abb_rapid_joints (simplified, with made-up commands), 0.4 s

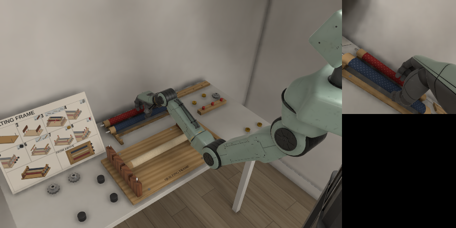R joints 19 34 76 0 -58 0, 812 -233 895, 24 -8 -97, 91 -32 25, 44, tips 19 25 148, 31 88 150, 8 88 150, -14 48 79. Torso joints 609. Base. Camera 55 718 1871, 41 -66 -63, -83 -55 4
MoveAbsJ [19.1,33.8,75.8,-0.3,-58.0,0.3], v10, fine, tool0;
g_MoveTo 43.8;
Set_thumb [19.2,25.0,148.3];
Set_index [30.7,87.9,149.8];
Set_middle [7.7,88.1,149.6];
Set_ring [-13.6,48.1,79.5];
Set_torso [609.2];
Set_base [0.0,0.0,0.0];

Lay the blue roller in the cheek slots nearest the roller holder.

MoveAbsJ [19.0,34.3,69.5,-0.5,-51.9,0.4], v100, fine, tool0;
g_MoveTo 44.1;
Set_thumb [19.3,25.7,148.3];
Set_index [30.7,87.5,149.8];
Set_middle [7.7,87.9,149.6];
Set_ring [-13.6,48.1,79.6];
Set_base [-0.2,0.0,0.0];
